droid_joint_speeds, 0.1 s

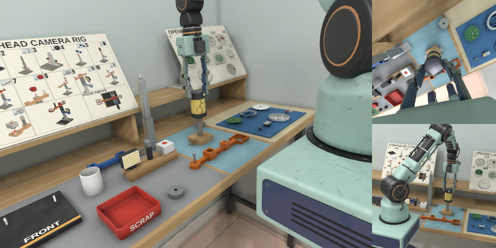R joints 39 40 35 86 -25 62 -168, 563 -152 1046, 0 0 -100, -18 -98 0, 56. Torso joints 433. Base. Camera -57 391 1227, 74 -57 -35, -64 -77 -9

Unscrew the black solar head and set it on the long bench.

[0.00, 0.00, 0.00, 0.00, 0.00, 0.00, 0.00, 0.65, 0.000, 0.000, 0.000, 0.00]
